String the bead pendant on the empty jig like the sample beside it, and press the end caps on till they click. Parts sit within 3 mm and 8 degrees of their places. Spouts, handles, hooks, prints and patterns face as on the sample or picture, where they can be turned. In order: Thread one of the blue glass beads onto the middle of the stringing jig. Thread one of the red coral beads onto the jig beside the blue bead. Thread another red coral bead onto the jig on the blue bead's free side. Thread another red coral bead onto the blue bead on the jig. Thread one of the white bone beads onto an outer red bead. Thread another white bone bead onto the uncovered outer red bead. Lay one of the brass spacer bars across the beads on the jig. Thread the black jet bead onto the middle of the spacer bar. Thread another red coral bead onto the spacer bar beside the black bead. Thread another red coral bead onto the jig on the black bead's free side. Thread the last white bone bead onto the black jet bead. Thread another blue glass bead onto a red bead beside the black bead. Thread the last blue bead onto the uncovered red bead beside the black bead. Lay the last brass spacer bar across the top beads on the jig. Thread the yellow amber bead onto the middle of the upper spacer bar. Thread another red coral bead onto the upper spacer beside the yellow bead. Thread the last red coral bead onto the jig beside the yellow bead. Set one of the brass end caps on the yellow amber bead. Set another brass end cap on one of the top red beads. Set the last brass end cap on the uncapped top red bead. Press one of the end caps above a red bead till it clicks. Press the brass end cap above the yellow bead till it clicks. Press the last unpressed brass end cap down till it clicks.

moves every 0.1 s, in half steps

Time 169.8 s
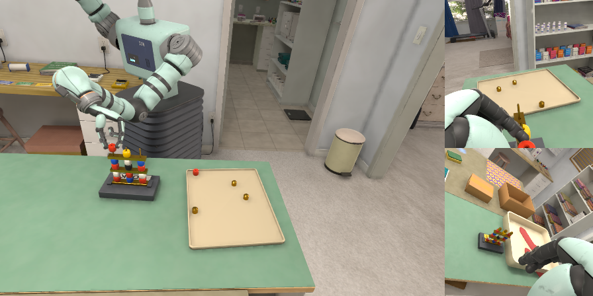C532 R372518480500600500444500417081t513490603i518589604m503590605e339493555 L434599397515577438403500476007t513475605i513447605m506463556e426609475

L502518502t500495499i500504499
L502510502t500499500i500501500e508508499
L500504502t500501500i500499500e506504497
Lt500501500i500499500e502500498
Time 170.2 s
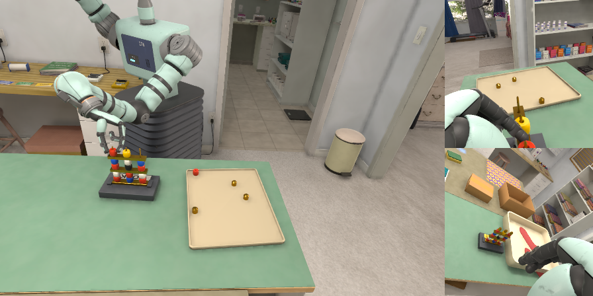C532 R372518480500600500444500417081t513490603i518589604m503590605e339493555 L434602397516577438403500476009t513476605i513446606m506463556e428611475

Lt500502500i500498500
Lt500503500i500498500
Lt500504500i500496500m500500501
Lm500500502
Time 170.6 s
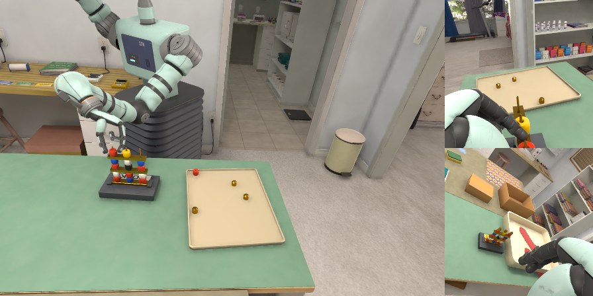C532 R372518480500600500444500417081t513490603i518589604m503590605e339493555 L434602397515577438403500476014t512479605i513443606m506463557e428611475

hold
L502494504
L499486514m499500502
L496478524i500499500e498500502
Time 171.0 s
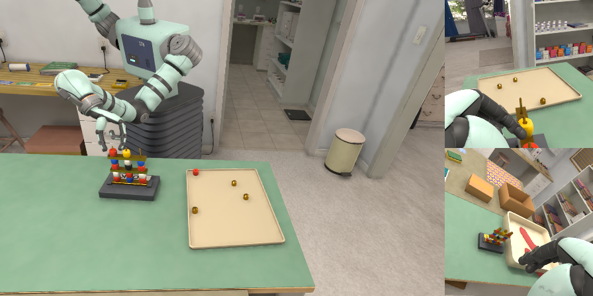C532 R372518480500600500444500417081t513490603i518589604m503590605e339493555 L433600399515577438403500476016t512480605i513442606m505463559e427611476

L497470534t500502500i500498500e500502502
L504470539500502500500m500500502e501506506
L527482547500506500500e519526514
L557498554500512500500
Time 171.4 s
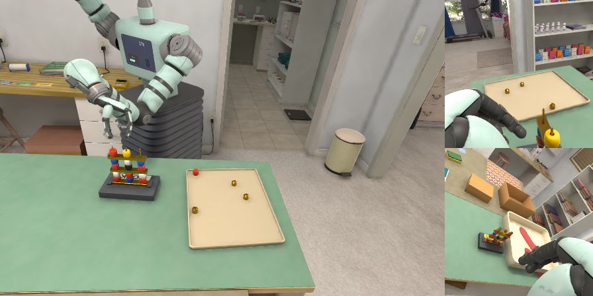C532 R372518480500600500444500417081t513490603i518589604m503590605e339493555 L437596408513576437402500480018t512482605i513440606m505463561e429614478

L577514552500516500500m500500501
L588526545500520500500e562558541
L592532542500524500500
L594534540500526498500m500501501
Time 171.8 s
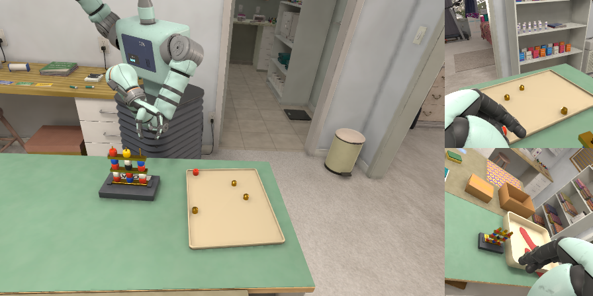C532 R372518480500600500444500417081t513490603i518589604m503590605e339493555 L455602418501576435400499497018t512482605i513440606m505463562e444627487

L593538536502528498500
L591540533502528498500e611542554
L589542531500526500500e620534563
L588544527500524500500e625522573
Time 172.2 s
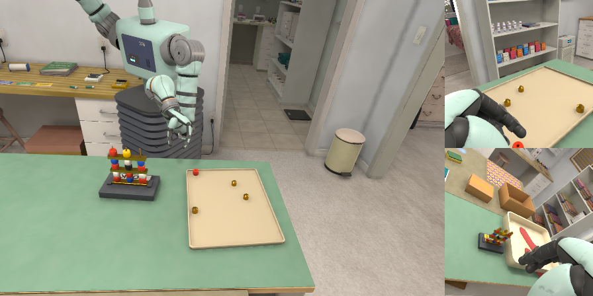C532 R372518480500600500444500417081t513490603i518589604m503590605e339493555 L475612425488576437402500518018t512482605i513440606m505464562e468637499

L584546523500520500500e637506578
L579548518500516500500e635488580
L557542510500512500500e600482565
L532530503500508500500
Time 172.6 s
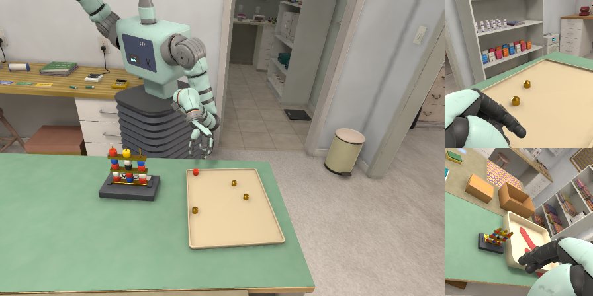C532 R373518480500600500444500417081t513490603i518589604m503590605e339493555 L490622427481576438404500530018t512482605i513440606m505464562e495635515

L512514501
hold
L500496502
hold
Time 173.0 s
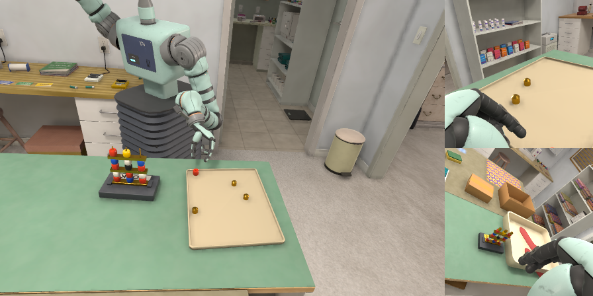C532 R372518479500600500444500417081t513490603i518589604m503590605e339493555 L490624427480577439405500530018t512482605i513440606m505464562e498634518

L500498502
L498502496
L495508485
L490516477
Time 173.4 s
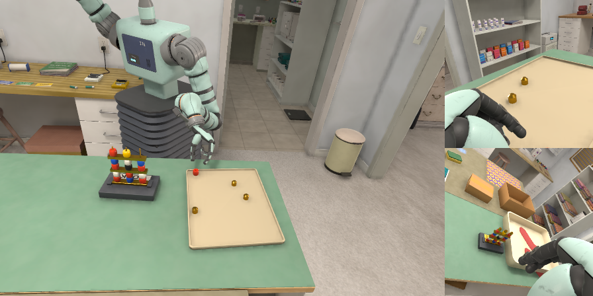C532 R372518480500600500444500417081t513490603i518589604m503590605e339493555 L490626424481577439405500530018t512482605i513440606m505464562e498634517

L489522473
L492522479e509496489
L495520487t501495500i500504500
L498512496t501493500i500507500
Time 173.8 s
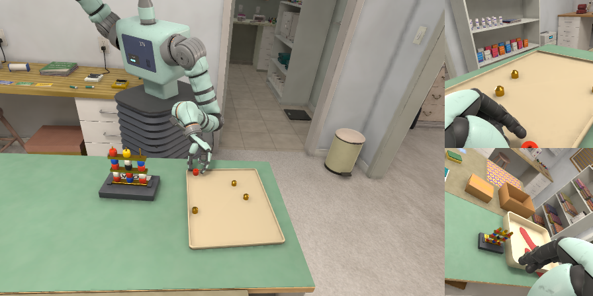C532 R372518480500600500444500417081t513490603i518589604m503590605e339493555 L488631420481577439405500530015t512480605i513441606m505464562e499634515

L498504500
Lt500494500i500507500
Lt500494500i501507500
Lt500497499i500504499
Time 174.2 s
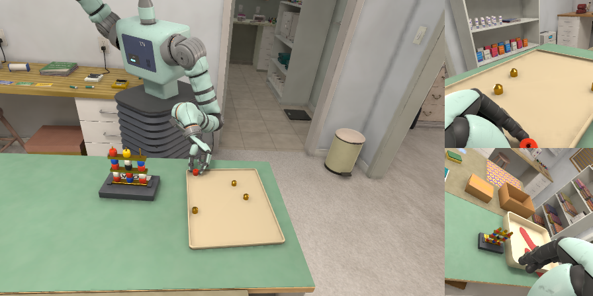C532 R372518480500600500444500417081t513490603i518589604m503590605e339493555 L488632420481577439405500530008t513475606i513447607m505464562e500634515

Lt500493497i501507497m500500498
Lt501491497i501508497m500500497
Lt501490497i502509497
L500496504i501509498m500500497
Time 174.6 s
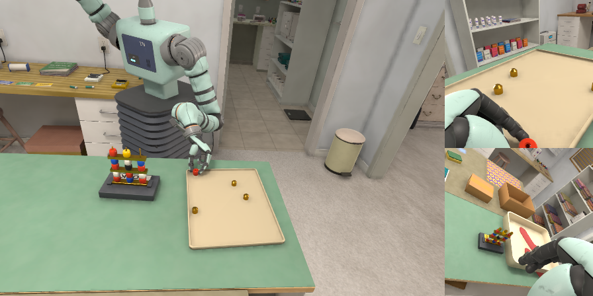C532 R372518480500600500444500417081t513490603i518589604m503590605e339493555 L488632420480577439405500530007t513475604i513447606m505464560e500634515

Lm500500497
hold
hold
Lm500500497
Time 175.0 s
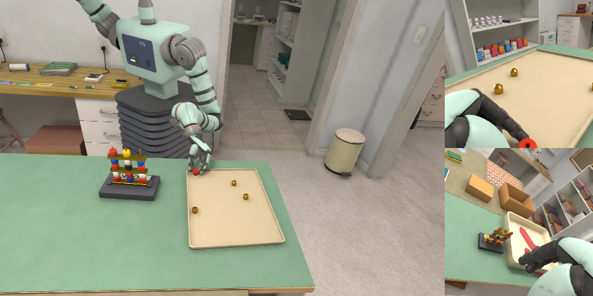C532 R372518480500600500444500417081t513490603i518589604m503590605e339493555 L488632420480577439405500530007t513474604i513447606m505464557e500634515

L500490502
L500474502
L496456502
L484432496500506500500m500499499e471504453
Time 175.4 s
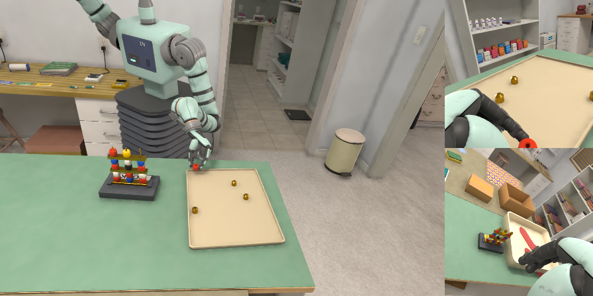C532 R372518480500600500444500417081t513490603i518589604m503590605e339493555 L487625420480577439405500531007t513474604i513447606m505464555e497634512

L469412489500512500500e459500427
L454408481500516500500e443496412
L440414474500520500500e431490404
L433420469498522498500e429482406
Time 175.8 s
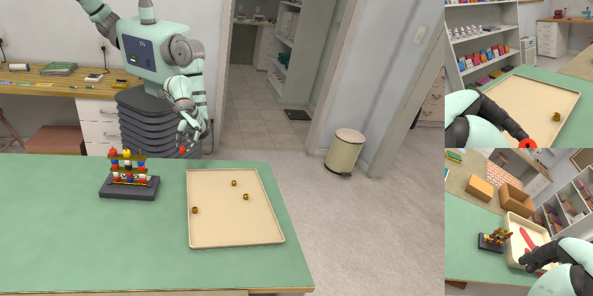C532 R372518480500600500444500417081t513490603i518589604m503590605e339493555 L476606414472577442410500544007t513474604i513447606m505463554e485633494

L427424464498524500500e431472412
L424432460500522500500e434464421
L424444460500518500500e444462434
L439464468498512500500e464472454
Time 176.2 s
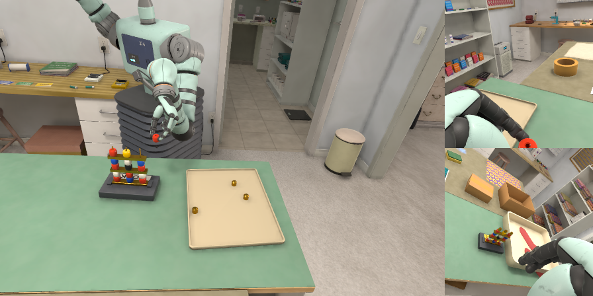C532 R372518480500600500444500417081t513490603i518589604m503590605e339493555 L459594405464577447418500557007t513474604i513447606m505463554e470626476

L458480476498508500500e485484472
L479490488e497492488
hold
hold
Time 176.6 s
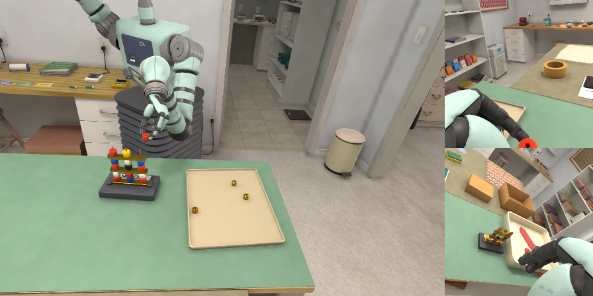C532 R372518480500600500444500417081t513490603i518589604m503590605e339493555 L456592403463577448419500559007t513474604i513447606m505463554e468624473

hold
L494496497
L489496489
L488498485
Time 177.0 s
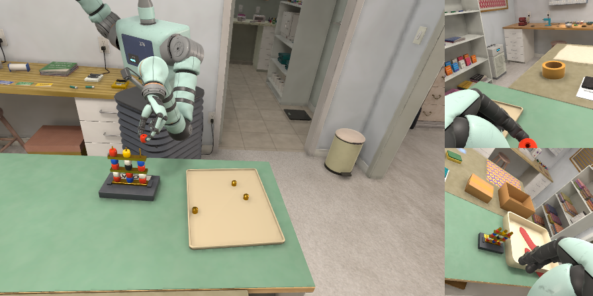C532 R372518480500600500444500417081t513490603i518589604m503590605e339493555 L454592401463577448419500559007t513474604i513447606m505463554e468623472

L488500485
L489502489
L493504493
L496506498
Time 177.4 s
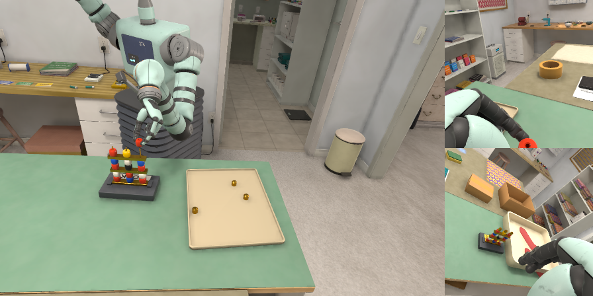C532 R372518480500600500444500417081t513490603i518589604m503590605e339493555 L452594398463577448419500559007t513474604i513447606m505463554e469622471

L498506502
L500508504
L500512504
L500516504e521506510
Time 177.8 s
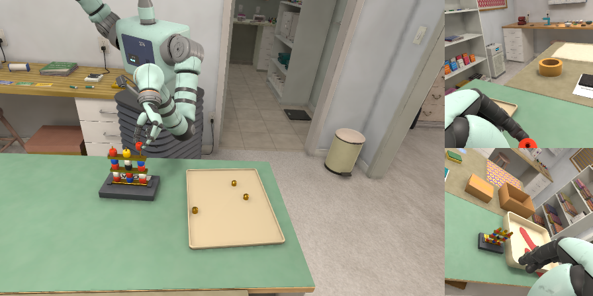C532 R372518480500600500444500417081t513490603i518589604m503590605e339493555 L452597398462577448419500559007t513474604i513447606m505463554e471624473

L500520502e525506511
L500520502e521506510
L500516504t501494499i501507498
L500508504t500498500i500503500
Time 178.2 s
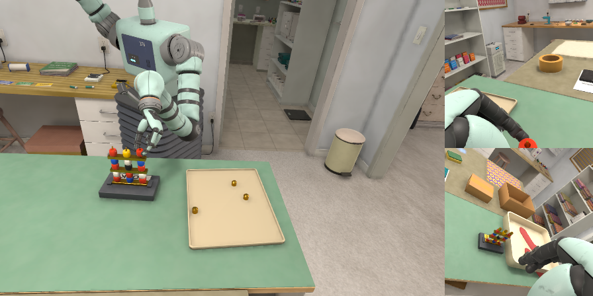C532 R372518480500600500444500417081t513490603i518589604m503590605e339493555 L452602398463577448419500559007t513475605i513447606m505463554e475625475

L500504504t500501500i500499500
Lt500501500i500499500
Lt500502499i500498499
Lt500502500i500498500
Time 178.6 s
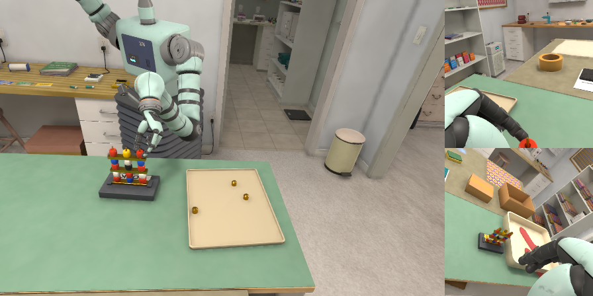C532 R372518480500600500444500417081t513490603i518589604m503590605e339493555 L452602398463577448419500559010t513477604i513445606m505463554e476626476

Lt500504500i500494500m500500501
Li500496500m500502503
L500496502t500502500i500498499m500502504
L502494504m500501506
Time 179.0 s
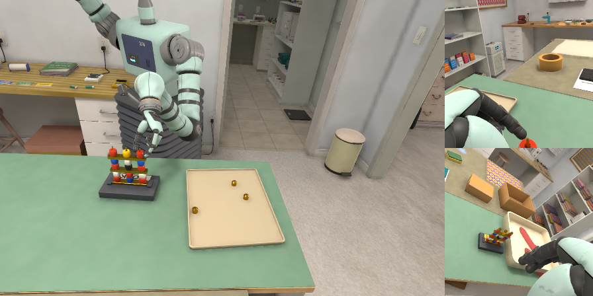C532 R372518480500600500444500417081t513490603i518589604m503590605e339493555 L452602398462577448419500559014t512480605i513441605m505464557e476626476

L507486513m500499505
L514476522t500501500i500499500
L523468529m500500502
L535468536m500500501
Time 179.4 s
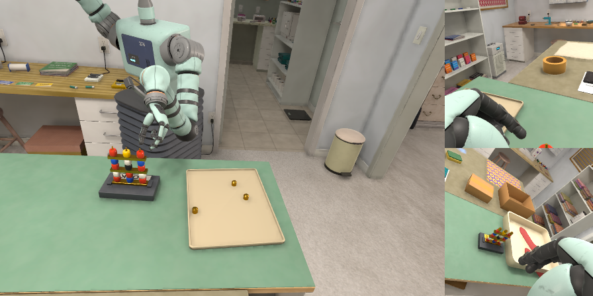C532 R372518480500600500444500417081t513490603i518589604m503590605e339493555 L456598402462576448419500559016t512480605i513441605m505464562e473626476

L558482538m500500501e514508516
L583500537500498500500e545514529
L597514534e564516541
L599522530e575514552
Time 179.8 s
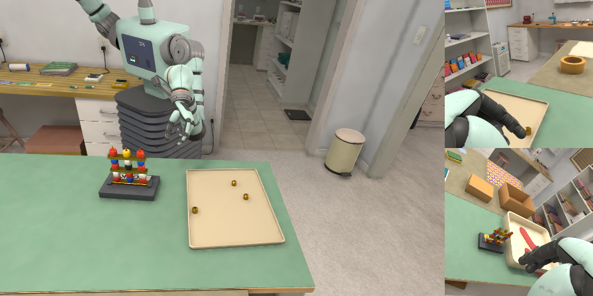C532 R372518480500600500444500417081t513490603i518589604m503590605e339493555 L475599410462576448419500558016t512480605i513441605m505464562e481629482

L598528526500498500500e580510561
L598532524e577506568
L596534524500498498500e569504571
L594536522e559500572
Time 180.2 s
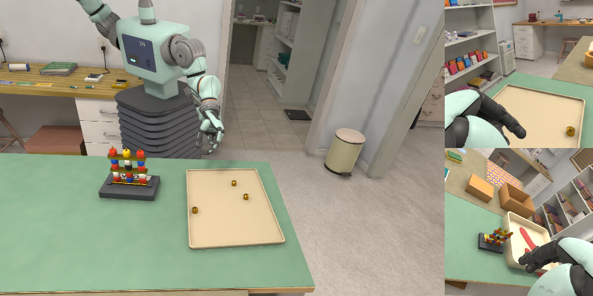C532 R372518480500600500444500417081t513490603i518589604m503590605e339493555 L496607415463577447418500558016t512480605i513441605m505464562e498631497

L595542518500496500500e547498571
L593544516
L589548511
L582550508
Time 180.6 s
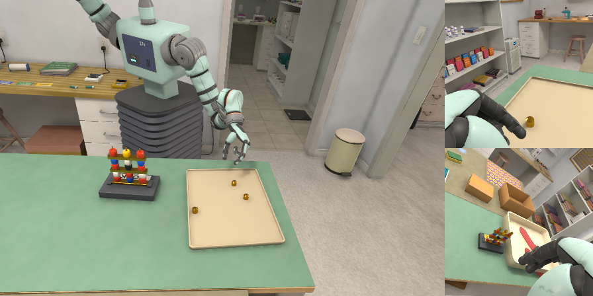C532 R372518480500600500444500417081t513490603i518589604m503590605e338493555 L517618417463576447418499557016t512480605i513441605m505464562e507630512

L558544502
L532532497
L514516499
hold
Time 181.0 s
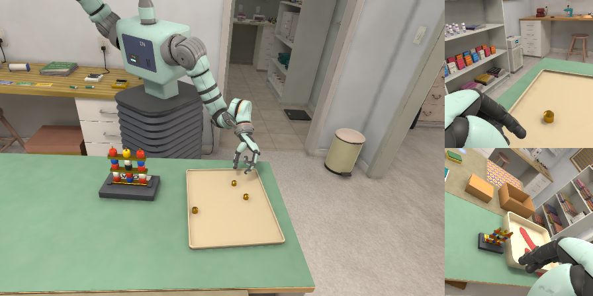C532 R372518480500600500444500417081t513490603i518589604m503590605e338493555 L524625416463577447417500556016t512480605i513441605m505464562e509629516

hold
hold
hold
L494502495
L489508487
